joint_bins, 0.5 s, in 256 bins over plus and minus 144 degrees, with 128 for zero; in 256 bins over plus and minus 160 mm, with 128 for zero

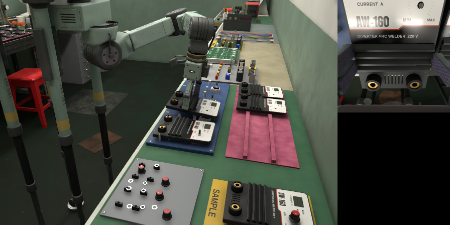R joints -56 102 77 125 66 95 109, 570 -58 865, -12 0 -99, -1 -100 1, 111. Torso joints 577. Base. Camera 735 -927 1264, -24 86 -45, 96 26 0

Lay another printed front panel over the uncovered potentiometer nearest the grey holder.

128 127 129 127 128 128 128 212 128 128 128 128
